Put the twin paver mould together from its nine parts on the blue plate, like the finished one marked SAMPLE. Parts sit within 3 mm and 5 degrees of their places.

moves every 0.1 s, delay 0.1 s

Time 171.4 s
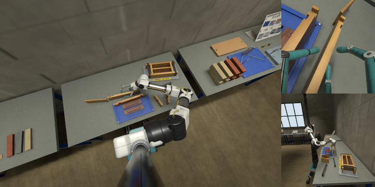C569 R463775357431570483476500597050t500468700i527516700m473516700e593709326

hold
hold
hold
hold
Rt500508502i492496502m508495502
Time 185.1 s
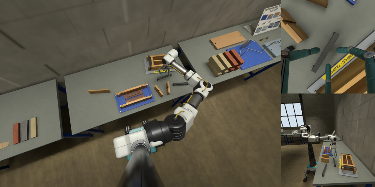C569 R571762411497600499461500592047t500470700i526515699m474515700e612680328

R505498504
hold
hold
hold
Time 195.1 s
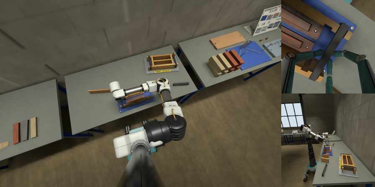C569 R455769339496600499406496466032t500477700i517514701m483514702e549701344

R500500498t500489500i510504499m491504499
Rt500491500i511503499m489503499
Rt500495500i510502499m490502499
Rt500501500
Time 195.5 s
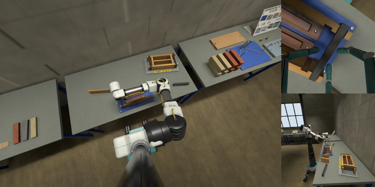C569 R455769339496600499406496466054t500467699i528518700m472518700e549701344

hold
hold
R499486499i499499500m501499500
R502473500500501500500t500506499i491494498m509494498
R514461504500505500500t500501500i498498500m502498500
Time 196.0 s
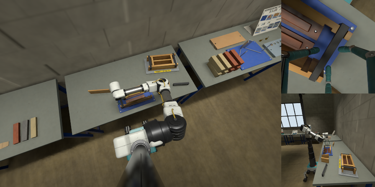C569 R455767338496600499406496466054t500469699i530518700m470518700e549700345

R529460509500510499500t500503499i496498499m504497499
R548471514500515499500t500497501i501501501m499501501
R561485518500519499500
R568496520500522499500t500498501
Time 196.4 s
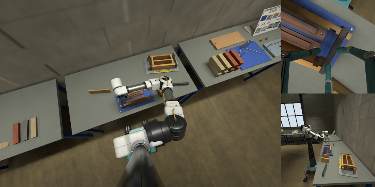C569 R465757342496600500403496476046t500471699i526515699m475515699e561696346

R571500521500523499500
R571501521500523499500e572491484
R571502521500523499500e571487481
R572502521499523499500
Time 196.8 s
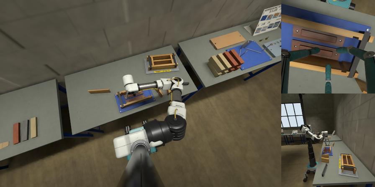C569 R487756349496600500400496501048t500469700i526515700m474515700e583694341

R572502521500523499500
R572502521500524499500
R572502521500524499500
R571502521500524499500
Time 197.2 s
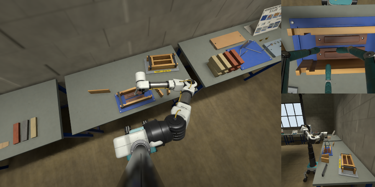C569 R510758356497600501404497527048t500469700i526515700m474515700e603689333

R572502522500523499500
R571502522500523499500
R572502522500523499500
R572502521500523499500
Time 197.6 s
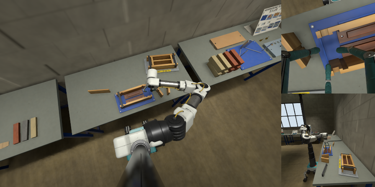C569 R532759363498600501414498550048t500469700i526515700m474515700e618681322

R572501521500523500500
R572501522500523500500
R572501521500524500500
R572501522500524499500
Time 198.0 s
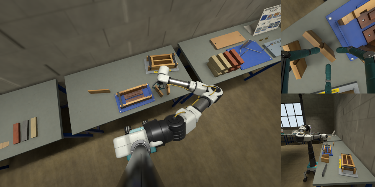C569 R555760370498600501429498570048t500469700i526515700m474515700e628673312

R572501522500524499500
R572501522500523499500
R572501522500523499500
R572502521500523499500
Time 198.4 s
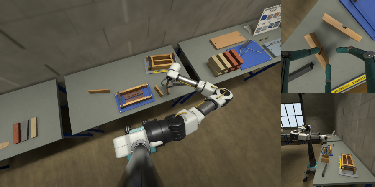C569 R578761378499600501450499586048t500469700i526515700m474515700e634666305

R572502521500524499500
R572502522500524500500
R571501521500523500500
R566501520500521499500
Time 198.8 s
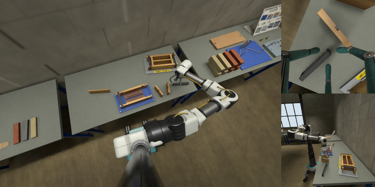C569 R601762385499600500473499596048t500469700i526515700m474515700e635663303

R557501516500518499500
R538500510501513499500
R520499505
R507498501
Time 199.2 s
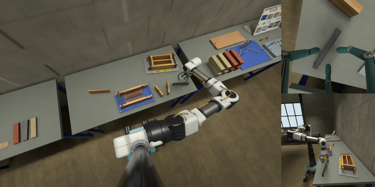C569 R617763390499600500492500600048t500469700i526515700m474515700e635663302

hold
hold
hold
R498510499
R498521499499499500500e494509510
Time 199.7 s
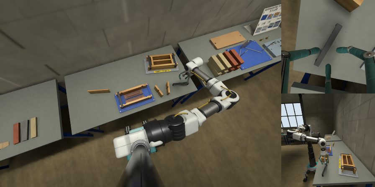C569 R619763391499600501493499600048t500469700i526515700m474515700e635663302

R498534500
R498539500
R499538499
R499533498
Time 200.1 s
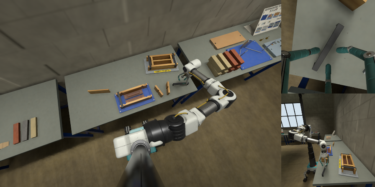C569 R618773391499600500493500600048t500469700i526515700m474515700e633667306

R500522498
hold
hold
hold
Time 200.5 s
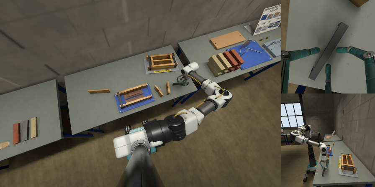C569 R618780391499600500493500600048t500469700i526515700m474515700e632669307

hold
Rt500510500i490494500m510494500
Rt500508502i493495502m508495502
Rt500509501i492495501m508495501
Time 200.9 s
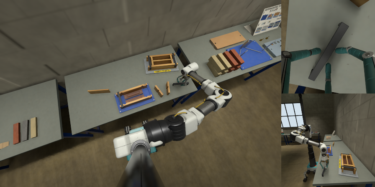C569 R618780391499600500493500600032t500477700i520511700m481511701e632669307

Rt500511500i491495500m510494500
Rt500513499i489494499m511493499
Rt500514498i490493499m511492498
Rt500517495i490491498m509492497
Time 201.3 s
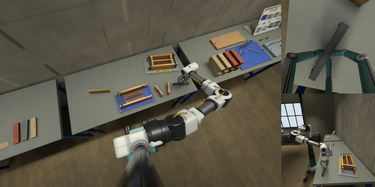C569 R618780391499600500493500600019t500481702i511510702m489510702e632669307

Rt500518494i493490497m506492497
Rt500518494i495491498m503492498
Rt500518494i497491498m502492498
Rt500518494i498490499m501492499
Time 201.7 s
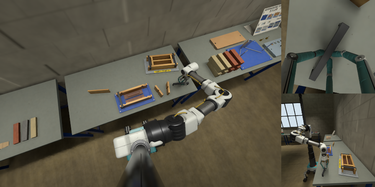C569 R618780391499600500493500600018t500483702i510510702m490511702e632669307

hold
hold
R499486499
R498472499
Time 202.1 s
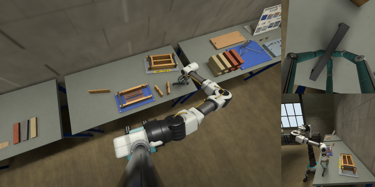C569 R618780391499600500492500600018t500484701i510511703m489511702e632669307

R497451499500501499500
R493438497500502499500
R480434493500507500500
R466440489500513500500
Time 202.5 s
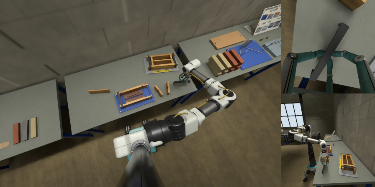C569 R616764390500600500495500600018t500484701i510511703m490511702e634663303

R452457485500519500500
R442473482500522500500
R437486480499524500500
R434491480499525500500
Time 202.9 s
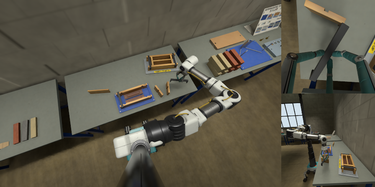C569 R600754386500600500517500599018t500484701i510511703m490511702e635661302

R433494480500526501500
R434495480500526501500
R434495479500526501500
R434495479500526500500e488513518
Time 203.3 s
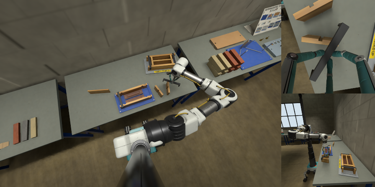C569 R580753380500600500544500590018t500484701i510511703m490511702e633665306

R433495480500526500500e485516521
R433495480500526500500
R434495480500526501500
R434495479500526501500
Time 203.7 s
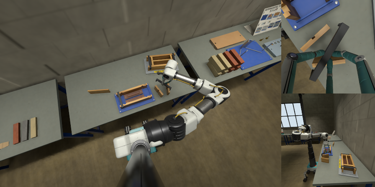C569 R559752374500600500567500574018t500484701i510511703m490511702e628670313

R434494480500526501500
R434495480500526500500
R434496480500526500500
R437498480500525500500
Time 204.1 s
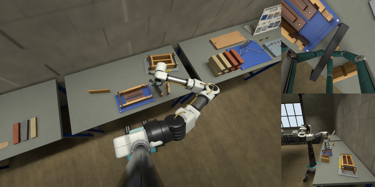C569 R539751368499600501585500552018t500484701i510511703m490511702e618679322

R448503483500520500500
R461508487500515500500e478517513
R477508492500509500500
hold
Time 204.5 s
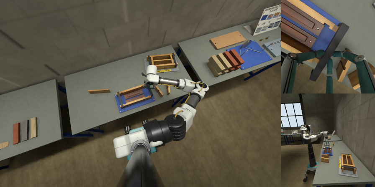C569 R525753364500600500594500535018t500484701i510511703m490511702e609686328

hold
hold
hold
R499503498502500498500
R498507498504501496500
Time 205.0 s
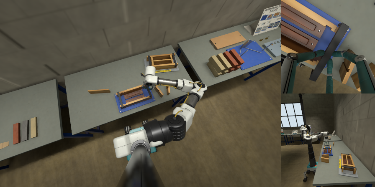C569 R524754364499600501594500534018t500484701i510511703m490511702e609687328

R498510497
R498509497
R499510498
R500511498
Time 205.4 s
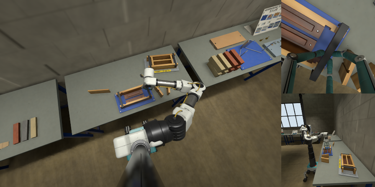C569 R524757364503600504594496533018t500484701i510511703m490511702e607689329

R500514498
R499515499
R499513499
R499511498
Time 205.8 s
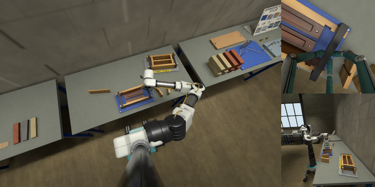C569 R524762364503600504594496533018t500484701i510511703m490511702e607691328

R499508499
R499507499
R499507499
R499507498
